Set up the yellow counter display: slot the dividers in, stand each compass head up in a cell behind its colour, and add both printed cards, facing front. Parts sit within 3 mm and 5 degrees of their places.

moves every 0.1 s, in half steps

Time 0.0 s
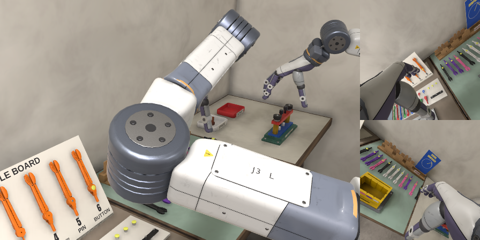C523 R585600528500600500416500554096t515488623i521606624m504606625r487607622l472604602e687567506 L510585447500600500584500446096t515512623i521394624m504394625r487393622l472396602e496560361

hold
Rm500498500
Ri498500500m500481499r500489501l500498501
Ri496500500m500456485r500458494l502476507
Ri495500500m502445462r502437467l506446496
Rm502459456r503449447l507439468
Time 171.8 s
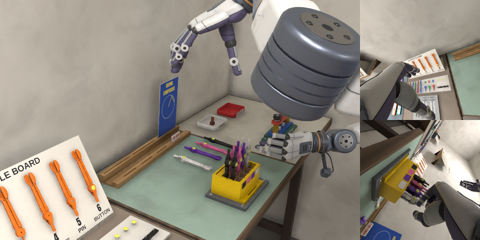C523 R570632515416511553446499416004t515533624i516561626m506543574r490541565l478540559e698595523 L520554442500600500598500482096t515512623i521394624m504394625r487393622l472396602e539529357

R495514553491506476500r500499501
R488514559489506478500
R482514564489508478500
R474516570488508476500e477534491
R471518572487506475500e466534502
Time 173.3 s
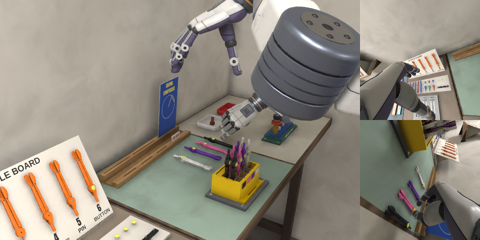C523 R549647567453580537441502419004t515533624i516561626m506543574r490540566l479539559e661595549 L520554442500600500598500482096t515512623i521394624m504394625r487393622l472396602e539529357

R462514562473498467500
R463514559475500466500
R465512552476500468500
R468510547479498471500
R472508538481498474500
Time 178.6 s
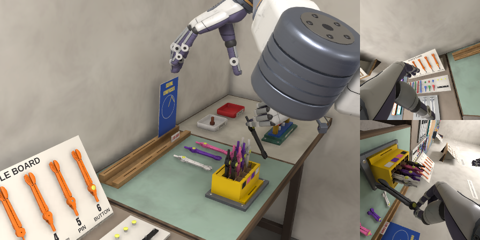C523 R563618525423542547447498415000t515537624i516557626m507545564r490543556l478541551e693601522 L520554442500600500598500482096t515512623i521394624m504394625r487393622l472396602e539529357

R500468386523498538500e523548386
R486478385522498536500e505548393
R474486389520496538500e491544409
R465494400522496536500e478538435
R462502412522498536500
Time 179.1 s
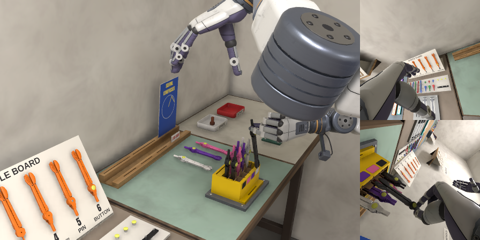C523 R559611499414507551449498414000t515537624i516557626m507545564r490543556l478541551e694613497 L520554442500600500598500482096t515512623i521394624m504394625r487393622l472396602e539529357

R465506428521498535500
R471508446517496530500
R483506473511496517500
hold
R500500500
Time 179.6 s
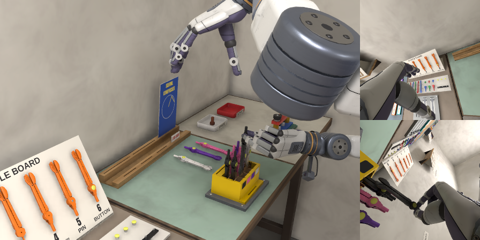C523 R553611488415483549450499413000t515537624i516557626m507545564r490543556l478541551e688617497 L520554442500600500598500482096t515512623i521394624m504394625r487393622l472396602e539529357

hold
hold
hold
Rl501500501
hold
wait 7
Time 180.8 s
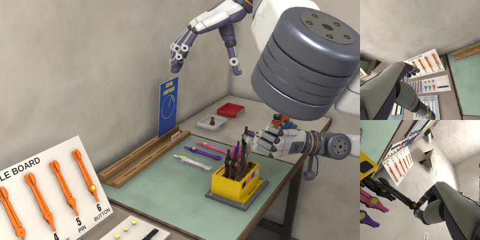C523 R553611487414484549450499413000t515537624i516557626m507545564r490543556l479541552e688617497 L520554442500600500598500482096t515512623i521394624m504394625r487393622l472396602e539529357

R497504505497502500500
R494510508496502498500
R494524508
R498538504
R498554501
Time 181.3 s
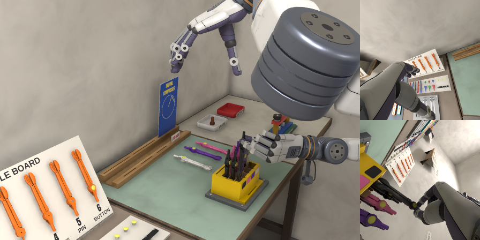C523 R552617489415485550450498414000t515537624i516557626m507545564r490543556l479541552e687617498 L520554442500600500598500482096t515512623i521394624m504394625r487393622l472396602e539529357

R500562500
R500562500
R500556500
R500542500
R500528500
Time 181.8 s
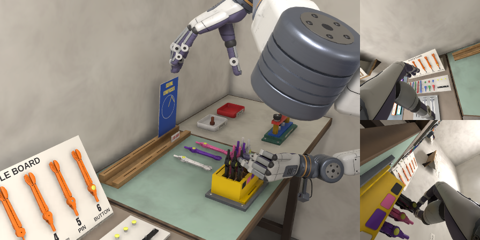C523 R552630489415485550450497414000t515537624i516557626m507545564r490543556l479541552e685618502 L520554442500600500598500482096t515512623i521394624m504394625r487393622l472396602e539529357

R500516500
R500510500
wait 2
Rt501506498i501493498
Rt500502499i500498499
Rt500499500i500501500
Rt500497500i500503500
Rt500497500
